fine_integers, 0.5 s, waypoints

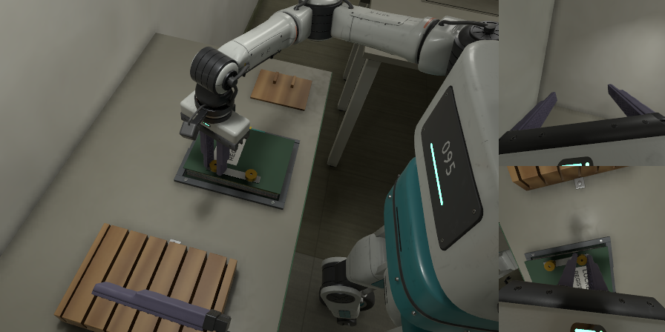R 476 -154 59, 0 0 -100, 89 -45 0, 23. L 523 277 297, 99 -16 -4, -12 -89 44, 128. Base. Camera 379 325 735, 3 -59 -81, -99 -14 6
47640,-15389,5943,26760,16440,0,2340,52335,27743,29675,19871,2967,18328,12800,0,0,0

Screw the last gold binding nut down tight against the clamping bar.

47536,-15468,5935,31410,-206,-6,39,52314,27721,29690,19865,2964,18364,12800,-5,1,1
